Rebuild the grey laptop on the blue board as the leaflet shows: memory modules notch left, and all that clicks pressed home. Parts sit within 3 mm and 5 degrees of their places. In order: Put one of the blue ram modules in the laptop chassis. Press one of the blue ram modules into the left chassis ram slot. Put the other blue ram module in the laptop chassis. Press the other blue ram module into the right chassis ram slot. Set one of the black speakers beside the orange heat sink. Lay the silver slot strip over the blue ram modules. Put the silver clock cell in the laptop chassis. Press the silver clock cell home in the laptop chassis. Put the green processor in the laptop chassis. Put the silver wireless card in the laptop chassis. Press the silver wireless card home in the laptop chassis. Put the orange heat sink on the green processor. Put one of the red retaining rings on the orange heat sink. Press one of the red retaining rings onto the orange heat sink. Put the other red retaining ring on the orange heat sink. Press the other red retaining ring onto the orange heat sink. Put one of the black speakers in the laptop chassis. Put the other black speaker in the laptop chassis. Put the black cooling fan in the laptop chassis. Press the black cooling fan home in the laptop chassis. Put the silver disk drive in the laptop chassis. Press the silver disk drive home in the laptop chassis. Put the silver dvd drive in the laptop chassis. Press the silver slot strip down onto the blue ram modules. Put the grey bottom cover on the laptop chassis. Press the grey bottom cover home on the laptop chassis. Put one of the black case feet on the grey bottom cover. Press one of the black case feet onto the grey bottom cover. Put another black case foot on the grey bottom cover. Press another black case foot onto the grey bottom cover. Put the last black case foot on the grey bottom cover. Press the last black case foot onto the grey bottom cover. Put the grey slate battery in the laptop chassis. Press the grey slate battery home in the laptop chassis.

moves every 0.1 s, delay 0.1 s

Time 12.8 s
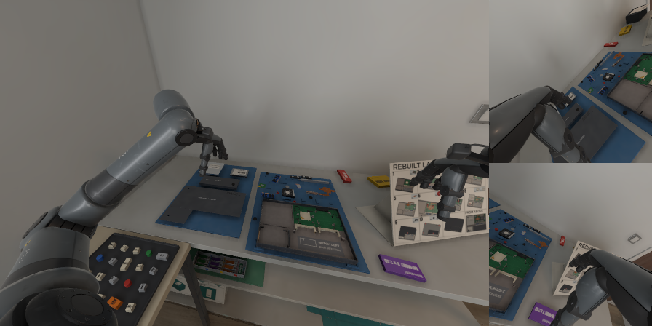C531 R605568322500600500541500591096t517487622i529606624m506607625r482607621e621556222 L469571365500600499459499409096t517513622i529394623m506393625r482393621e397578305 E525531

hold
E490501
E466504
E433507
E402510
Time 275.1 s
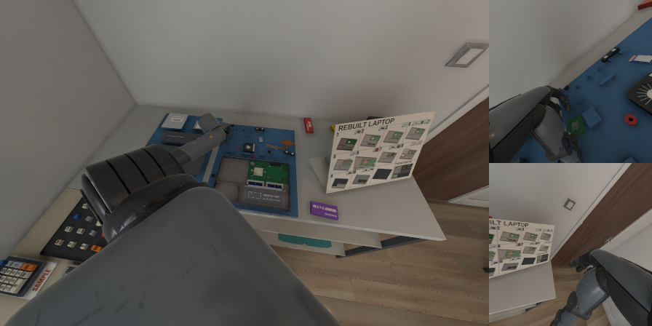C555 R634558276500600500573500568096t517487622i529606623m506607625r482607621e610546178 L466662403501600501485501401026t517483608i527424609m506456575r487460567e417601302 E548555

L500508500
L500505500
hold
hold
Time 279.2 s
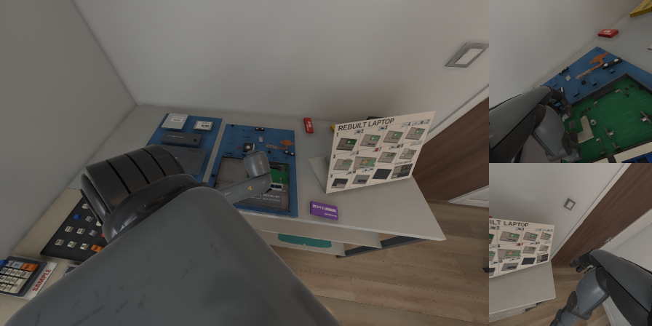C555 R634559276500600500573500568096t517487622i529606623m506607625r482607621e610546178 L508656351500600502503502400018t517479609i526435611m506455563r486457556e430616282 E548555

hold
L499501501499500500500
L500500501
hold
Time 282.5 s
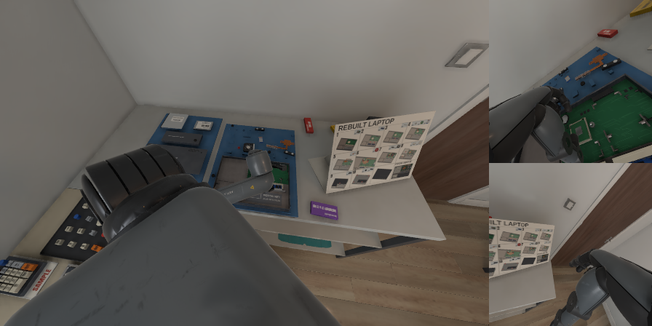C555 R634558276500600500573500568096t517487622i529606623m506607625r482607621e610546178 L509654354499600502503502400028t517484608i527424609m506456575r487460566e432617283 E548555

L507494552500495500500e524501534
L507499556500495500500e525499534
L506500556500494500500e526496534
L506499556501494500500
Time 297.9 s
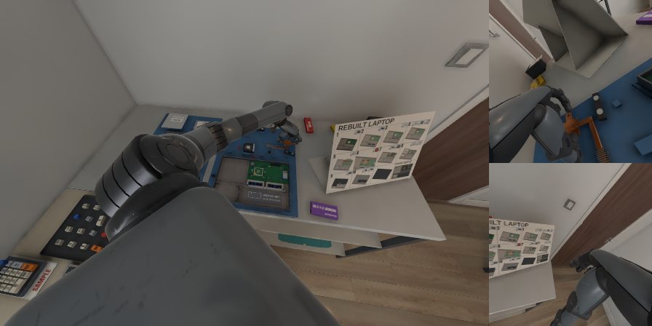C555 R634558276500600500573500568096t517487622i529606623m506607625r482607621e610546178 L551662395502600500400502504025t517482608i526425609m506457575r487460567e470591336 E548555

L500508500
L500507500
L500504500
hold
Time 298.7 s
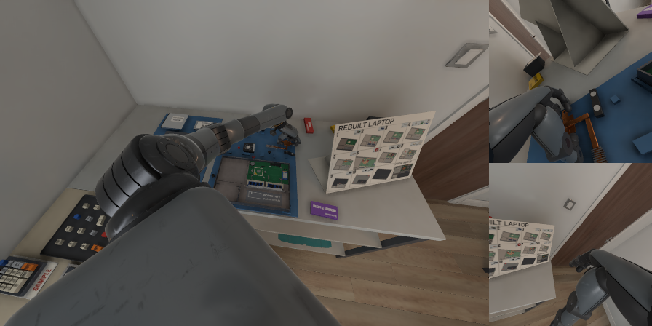C555 R634558276500600500573500568096t517487622i529606623m506607625r482607621e610546178 L551665395501600500400501504025t517482607i526426609m506457575r487460567e472592335 E548555

Li499505500
Li499505500
Lt500497500
Lt500497500i499505500
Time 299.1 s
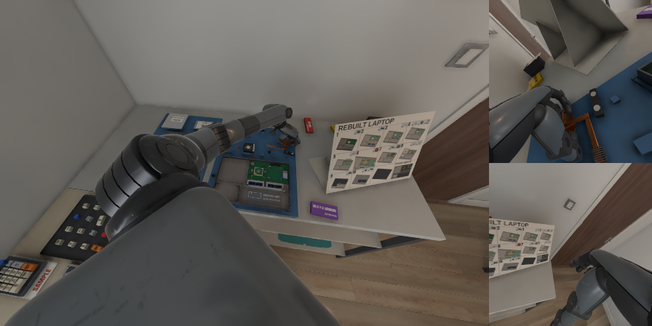C555 R634558276500600500573500568096t517487622i529606623m506607625r482607621e610546178 L551665395501600500400501504019t517479607i526431609m506457575r487460567e472592335 E548555

Lt500496500i499505500
Lt500500501i500501500
Lt501497499i500503498m500500499r500500499
Lt501494498i500506497m500500497r500500497
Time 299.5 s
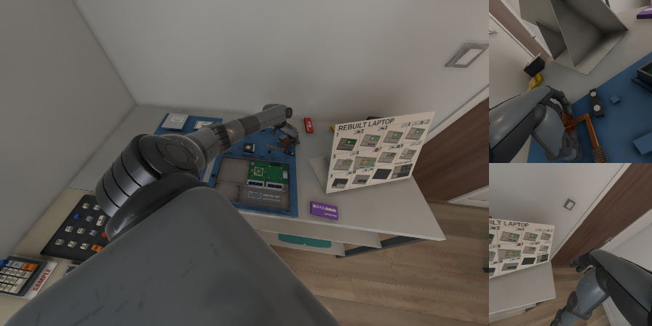C555 R634558276500600500573500568096t517487622i529606623m506607625r482607621e610546178 L551665395501600500400501504017t517478608i526434609m506457575r487460567e472592335 E548555

Lt501493498i500508496
Lm500500497r500500497
Lt500494498m500500497r500500497
Li499508497m500500497r500500497
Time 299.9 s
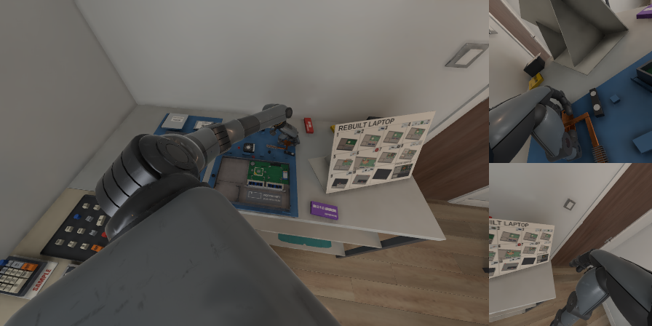C555 R634558276500600500573500568096t517487622i529606623m506607625r482607621e610546178 L551665395501600500400501504016t518477608i526433609m506456571r487459563e472592335 E548555

hold
Lm500500497r500500497
L500502500
L500495499
L500485499m500500497r500499498
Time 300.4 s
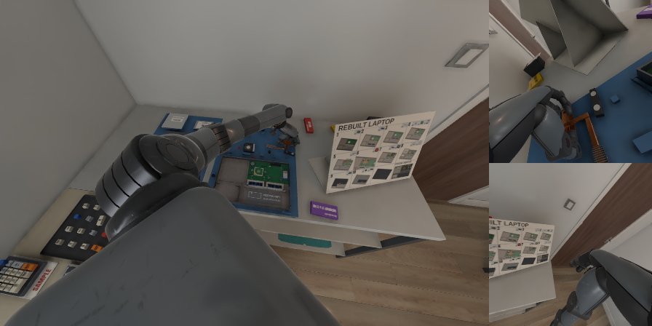C555 R634558276500600500573500568096t517487622i529606623m506607625r482607621e610546178 L551665395501600500400501504016t517477608i526433609m506456567r487459559e472592335 E548555

L499473500500501500500
L497468497500505500500
L493476493500514500500m500499498r500499499
L489487489500522500500
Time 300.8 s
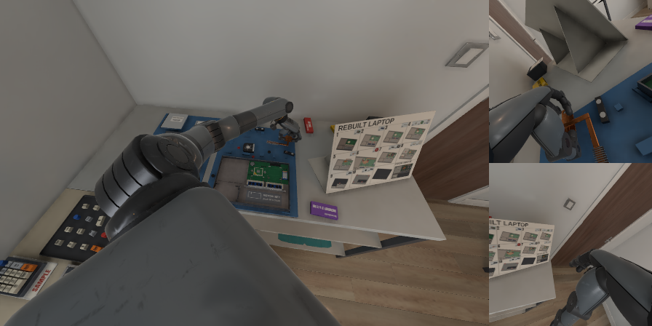C555 R634558276500600500573500568096t517487622i529606623m506607625r482607621e610546178 L551655394501600500400501507016t517477608i526433609m506456565r487458558e466590337 E548555

L488495487500527500500
L487499487501528501500
L487500487501528501500
L486500486500528501500
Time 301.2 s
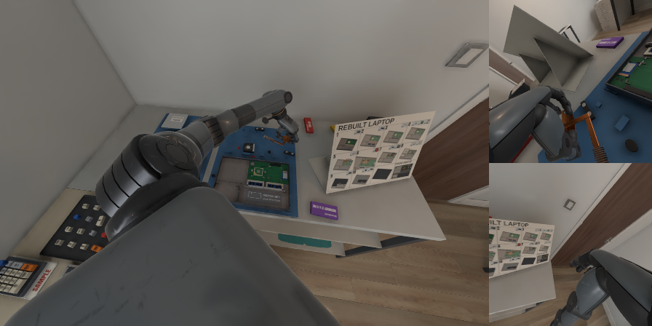C555 R634558276500600500573500568096t517487622i529606623m506607625r482607621e610546177 L546652389501600501410501543016t517477608i526433609m506455563r487458557e467587338 E548555

L487500485500528501500
L487500486500528501500
L487500487500528500500
L487500487501528500500
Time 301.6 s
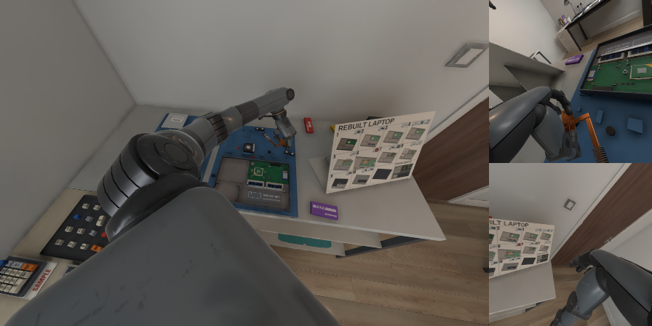C555 R634558276500600500573500568096t517487622i529606623m506607625r482607621e610546178 L540652383501600501436500577016t517477608i526433609m506455563r487458557e470585339 E548555

L487501486501528501500
L487500486500528501500
L487499486500528500500
L487499486500527500500e496497502
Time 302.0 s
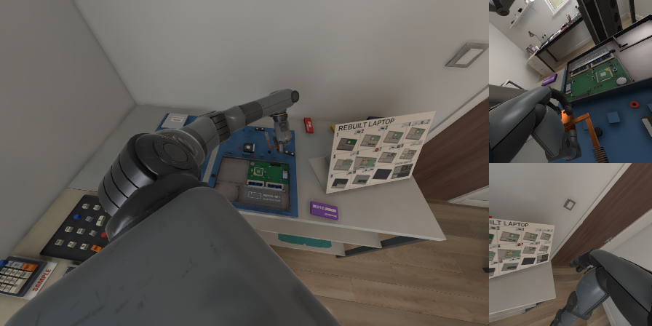C555 R634558276500600500573500568096t517487622i529606623m506607625r482607621e610546178 L534652377502600501474499597016t517477608i526433609m506455563r487458557e472585340 E548555

L487500486501527500500
L487500486501528500500
L487500486500528500500e493493504
L487500487500527500500e491486507
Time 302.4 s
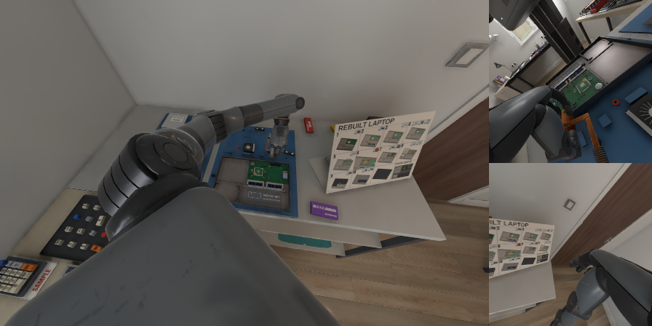C555 R634558276500600500573500568096t517487622i529606623m506607625r482607621e610546178 L528651371503600501517498599016t517477608i526433609m506455563r487458557e469584340 E548555

L487500487500527500500e491485508
L486500486500527500500e490485508
L486500486500528500500e490487506
L487499486500528500500e491485506
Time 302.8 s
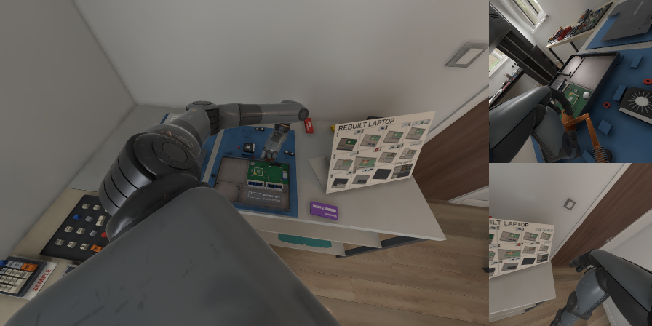C555 R634558276500600500573500568096t517487622i529606623m506607625r482607621e610546178 L523652365504600500556498583016t517477608i526433609m506455563r487458557e465578343 E548555

L487500486500527500500e491487505
L487500487500527500500e490490503
L487500487500527500500e491486504
L487500487500527499500e489487503
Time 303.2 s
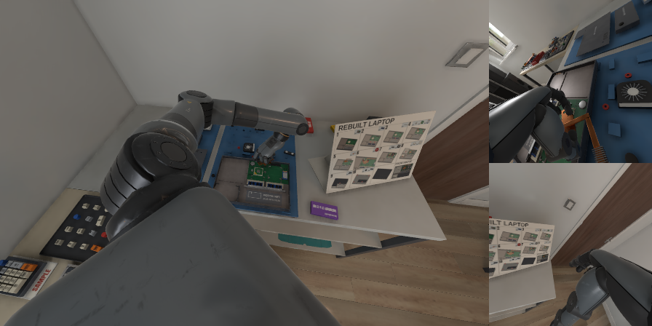C555 R634558276500600500573500568096t517487622i529606623m506607625r482607621e610546178 L517651359504600498585497552016t517477608i526433609m506455563r487458557e460572345 E548555

L487501487500527500500e488492501
L488504487500526500500e490496500
L492509491500518500500
L496514495499508500500
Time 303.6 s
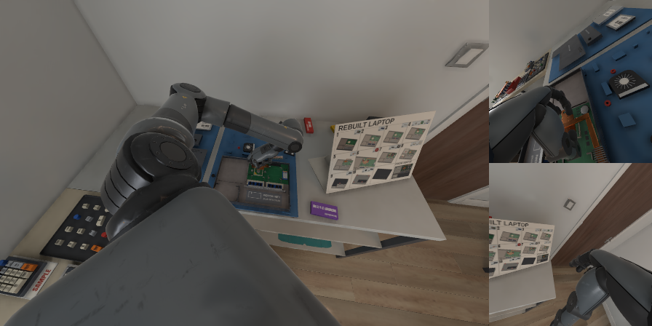C555 R634558276500600500573500568096t517487622i529606623m506607625r482607621e610546178 L511652353504600496599496513016t517477608i526433609m506455563r487458557e455568346 E548555

L499510499
L500504500500500500500
L500500500
hold
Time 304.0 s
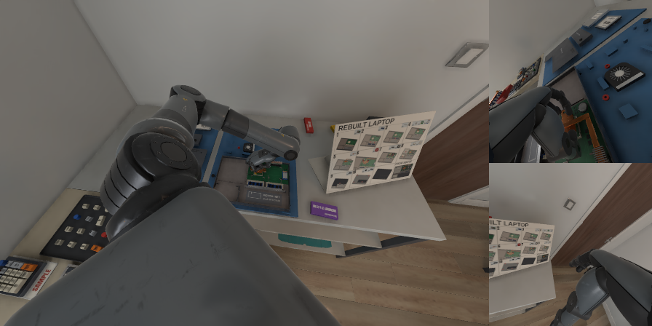C555 R634558276500600500573500568096t517487622i529606623m506607625r482607621e610546177 L510656352504600495600497506016t517477608i526433609m506455563r487458557e455570346 E548555

hold
hold
hold
L501500500503500501500
